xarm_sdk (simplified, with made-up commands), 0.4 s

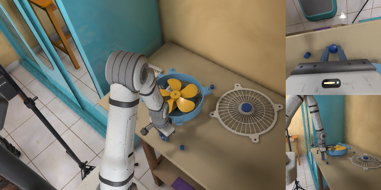R 404 132 16, 1 0 -100, 9 100 1, 27. Camera 20 -334 1095, 36 51 -78, 68 -72 -16
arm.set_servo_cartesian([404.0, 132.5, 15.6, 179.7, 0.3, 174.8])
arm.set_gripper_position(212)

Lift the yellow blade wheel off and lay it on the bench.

arm.set_servo_cartesian([404.1, 132.5, 13.4, 179.8, 0.4, 174.9])
arm.set_gripper_position(342)
